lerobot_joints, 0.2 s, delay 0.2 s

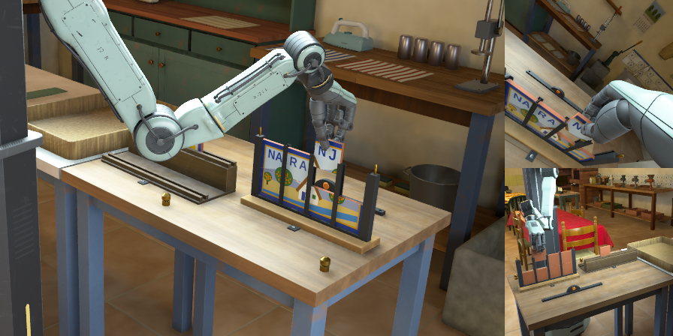R joints 47 25 101 20 -90 -29, 561 -387 222, 5 -7 -100, 98 -20 6, 3, tips 19 45 148, 30 67 150, 7 67 150, -14 51 67. Torso joints 712. Base. Camera -867 -949 718, 83 44 -35, 49 -87 7
{"j1.pos": 46.6, "j2.pos": 24.8, "j3.pos": 101.5, "j4.pos": 19.6, "j5.pos": -90.1, "j6.pos": -29.5, "grip.pos": 2, "thumb_x.pos": 19.0, "thumb_y.pos": 44.7, "thumb_z.pos": 148.5, "index_x.pos": 29.8, "index_y.pos": 66.7, "index_z.pos": 150.0, "middle_x.pos": 7.1, "middle_y.pos": 66.6, "middle_z.pos": 150.0, "ring_x.pos": -13.6, "ring_y.pos": 51.2, "ring_z.pos": 67.1, "t1.pos": 711.5, "forward.pos": 0.0, "left.pos": 0.0, "turn_left.pos": 0.0}

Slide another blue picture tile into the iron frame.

{"j1.pos": 46.7, "j2.pos": 21.9, "j3.pos": 98.2, "j4.pos": 19.7, "j5.pos": -84.0, "j6.pos": -31.6, "grip.pos": 0, "thumb_x.pos": 21.5, "thumb_y.pos": 71.7, "thumb_z.pos": 137.5, "index_x.pos": 27.7, "index_y.pos": 53.1, "index_z.pos": 144.3, "middle_x.pos": 6.6, "middle_y.pos": 51.7, "middle_z.pos": 142.2, "ring_x.pos": -13.6, "ring_y.pos": 51.3, "ring_z.pos": 67.0, "t1.pos": 711.6, "forward.pos": 0.0, "left.pos": 0.0, "turn_left.pos": 0.0}
